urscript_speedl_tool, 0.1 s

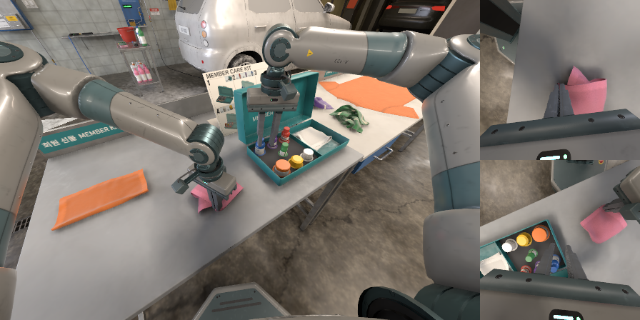R 84 328 414, 0 100 0, -100 0 -5, 28. L -75 478 267, 0 100 0, -84 0 54, 2. Base. Head -7 45. Camera 1349, 0 71 71, 100 0 0

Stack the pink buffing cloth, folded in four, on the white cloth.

speedl(in_tool([0.000, 0.000, 0.000, 0.00, 0.00, 0.00]), a=5) # right
rq_move(199) # right
speedl(in_tool([0.010, 0.020, -0.070, 0.00, 0.00, 0.00]), a=5) # left
rq_move(249) # left
set_base([0.000, 0.000, 0.00])
set_head([0.00, 0.00])
